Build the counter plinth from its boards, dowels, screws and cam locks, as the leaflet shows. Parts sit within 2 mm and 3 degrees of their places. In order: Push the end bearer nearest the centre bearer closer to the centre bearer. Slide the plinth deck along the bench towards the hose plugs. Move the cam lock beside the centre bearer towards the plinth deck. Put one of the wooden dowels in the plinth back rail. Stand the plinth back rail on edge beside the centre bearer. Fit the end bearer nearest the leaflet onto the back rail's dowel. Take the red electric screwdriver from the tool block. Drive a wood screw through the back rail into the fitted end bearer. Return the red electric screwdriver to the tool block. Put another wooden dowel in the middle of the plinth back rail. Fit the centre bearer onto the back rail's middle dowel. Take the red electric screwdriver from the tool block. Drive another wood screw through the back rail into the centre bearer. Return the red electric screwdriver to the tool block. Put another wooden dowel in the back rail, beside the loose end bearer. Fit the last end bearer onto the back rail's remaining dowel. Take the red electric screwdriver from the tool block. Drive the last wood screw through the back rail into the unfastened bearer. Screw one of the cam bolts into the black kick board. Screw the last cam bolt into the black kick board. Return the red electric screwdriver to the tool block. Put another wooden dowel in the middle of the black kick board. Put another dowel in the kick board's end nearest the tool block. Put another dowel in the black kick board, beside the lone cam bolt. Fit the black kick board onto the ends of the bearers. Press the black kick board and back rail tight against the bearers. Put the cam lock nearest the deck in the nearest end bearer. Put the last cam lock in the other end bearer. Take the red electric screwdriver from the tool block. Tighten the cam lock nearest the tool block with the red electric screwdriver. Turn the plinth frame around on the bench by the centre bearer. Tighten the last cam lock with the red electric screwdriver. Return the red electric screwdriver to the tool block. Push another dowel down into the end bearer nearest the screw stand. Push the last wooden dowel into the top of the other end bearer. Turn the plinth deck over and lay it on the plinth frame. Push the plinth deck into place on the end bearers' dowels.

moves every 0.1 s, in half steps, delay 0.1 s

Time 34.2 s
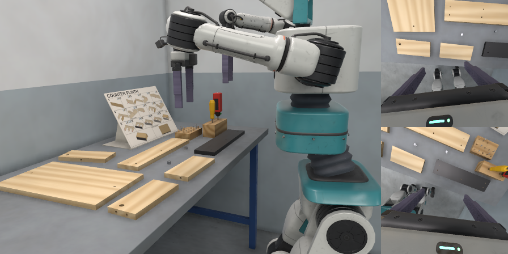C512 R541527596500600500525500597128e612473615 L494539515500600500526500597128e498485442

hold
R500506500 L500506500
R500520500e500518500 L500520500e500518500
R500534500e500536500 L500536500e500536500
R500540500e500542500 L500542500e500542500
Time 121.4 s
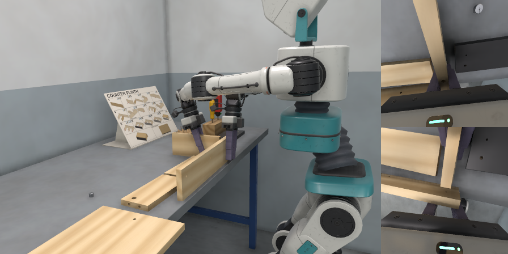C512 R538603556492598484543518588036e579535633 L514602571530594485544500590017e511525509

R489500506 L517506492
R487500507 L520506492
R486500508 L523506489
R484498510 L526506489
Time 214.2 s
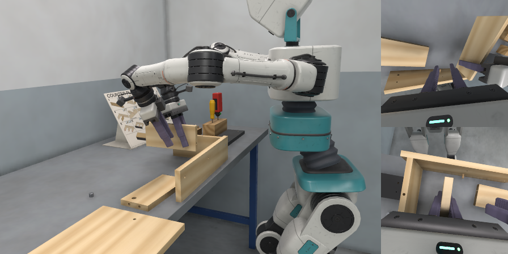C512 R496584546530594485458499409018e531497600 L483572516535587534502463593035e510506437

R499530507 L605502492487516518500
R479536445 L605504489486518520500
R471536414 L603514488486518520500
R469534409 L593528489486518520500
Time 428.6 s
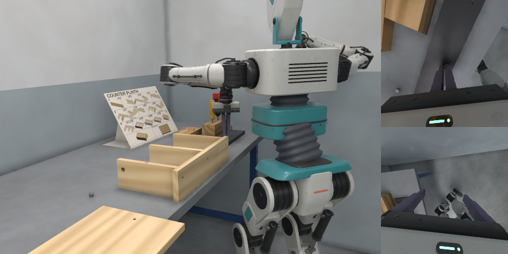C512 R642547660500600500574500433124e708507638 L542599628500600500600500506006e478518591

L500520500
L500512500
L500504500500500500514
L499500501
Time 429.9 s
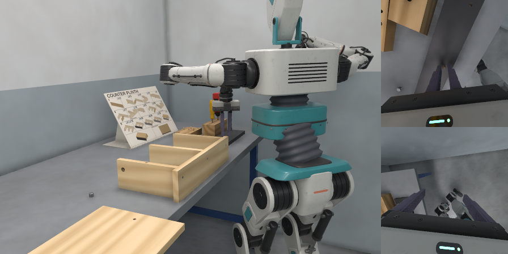C512 R641547660500600500574500433124e708507638 L542596628500600500600500506020e478517591

L500482500
hold
L500500500
hold
L500496500
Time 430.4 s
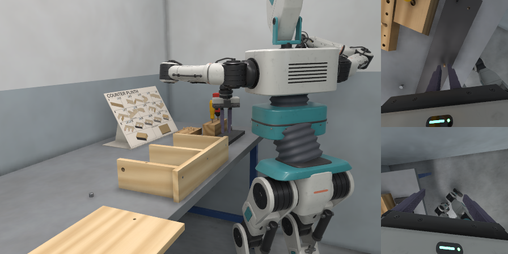C512 R641547660500600500574500433124e708507638 L542593628500600500600500506020e478515591

L496468504
L486444511500496500500
L465458532500482500500
L443484551500472500500
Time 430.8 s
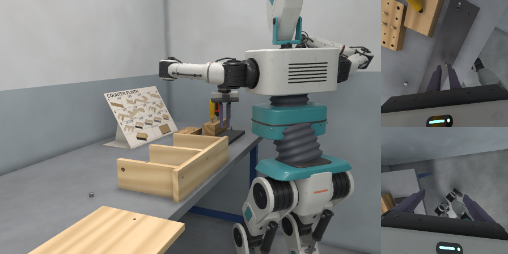C512 R642547660500600500574500433124e708507638 L540585630500600500600500509020e477512590

L433498561499468499500
L429502562500466500500
L430502563501466501500e500498500
L430502563501466501500e501494501
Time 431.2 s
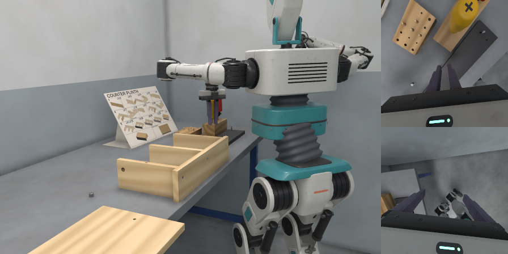C512 R641547660500600500574500433124e708507638 L525584643500600500594500534020e475512587

L430502563500466500500
L430502563500466500500
L430502563501466501500
L435502559501468501500
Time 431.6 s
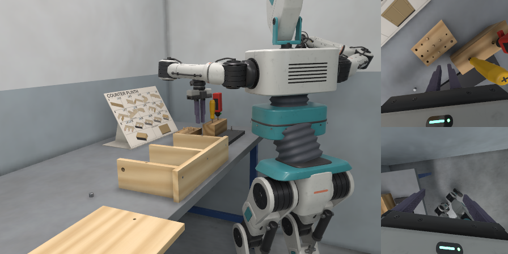C512 R641547660500600500574500433124e708507638 L507585659501600499580500560020e477512591

L459502535501482501500
L486502511
hold
hold
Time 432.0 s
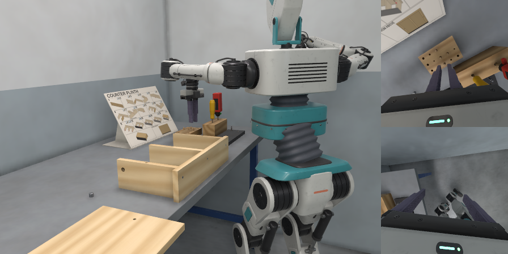C512 R641547660500600500574500433124e708507638 L502585664501600500575500566020e479513592

L500518500
L500534500500498500500
L501536501
L501528501
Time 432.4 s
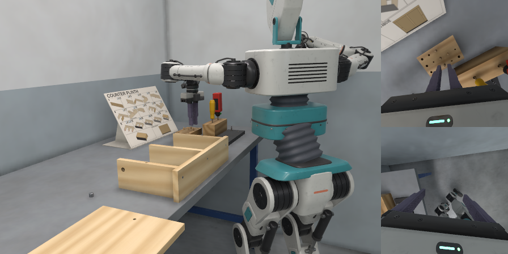C512 R641547660500600500574500433124e708507638 L502590664500600500575500567020e479515593

L500522500
L500518500
L500518500
L500516500
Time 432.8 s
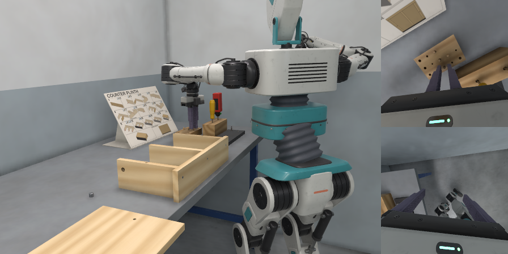C512 R641547660500600500574500433124e708507638 L502595664500600500575500567020e479517593

L500510500
hold
hold
L500498500500500500480
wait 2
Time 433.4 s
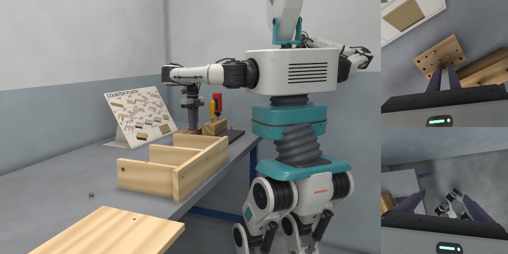C512 R641547660500600500574500433124e708507638 L502596664500600500575500566020e479518593

hold
hold
hold
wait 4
L500488500
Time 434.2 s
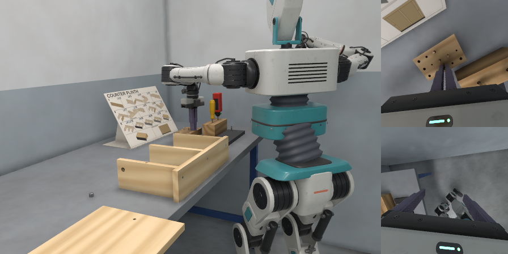C512 R641547660500600500574500433124e708507638 L502596664500600500575500567006e479518593

L500472500
L500456500
L503448497
L517442489500506500500
